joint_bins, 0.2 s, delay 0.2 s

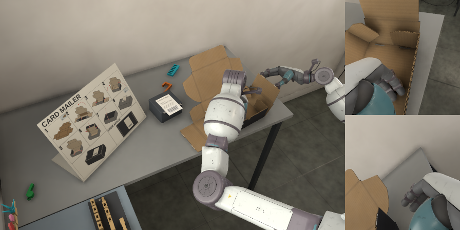R joints 67 26 -16 88 70 -57 56, 893 -122 98, 6 96 -29, 96 -13 -25, 96, tips 22 -1 153, 30 115 155, 5 115 154. L joints 93 29 -51 86 71 -102 6, 754 114 44, -47 21 -86, -61 62 49, 70, tips 21 -13 153, 30 -104 155, 6 -102 154. Torso joints 362. Base. Camera 91 745 1081, 61 -27 -75, -41 -91 0

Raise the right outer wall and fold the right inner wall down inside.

155 114 121 79 145 101 112 217 128 128 128 128 128 128 128 128 128 128 128 128 128 128 128 128 175 128 128 128 128 128 128 128 128 128 128 128 128 128
